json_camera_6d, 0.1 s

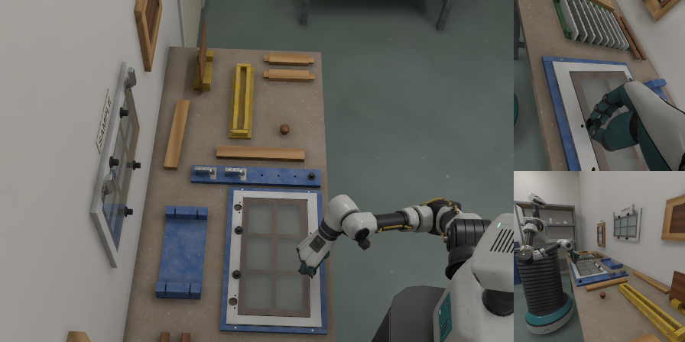R 164 286 1744, -3 57 82, -73 55 -40, 7, tips 15 36 124, 23 58 125, 5 58 125, -10 43 56, -22 42 51. Base. Camera 1657, 3 -57 -82
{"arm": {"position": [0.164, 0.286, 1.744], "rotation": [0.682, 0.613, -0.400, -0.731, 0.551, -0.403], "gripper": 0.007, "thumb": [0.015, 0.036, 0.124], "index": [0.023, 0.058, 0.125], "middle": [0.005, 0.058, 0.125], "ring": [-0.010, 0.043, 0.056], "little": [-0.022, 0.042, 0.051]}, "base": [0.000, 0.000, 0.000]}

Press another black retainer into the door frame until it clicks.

{"arm": {"position": [0.167, 0.291, 1.743], "rotation": [0.688, 0.608, -0.397, -0.725, 0.555, -0.407], "gripper": 0.000, "thumb": [0.017, 0.053, 0.118], "index": [0.021, 0.048, 0.121], "middle": [0.005, 0.050, 0.121], "ring": [-0.010, 0.043, 0.056], "little": [-0.021, 0.041, 0.051]}, "base": [0.000, 0.000, 0.000]}
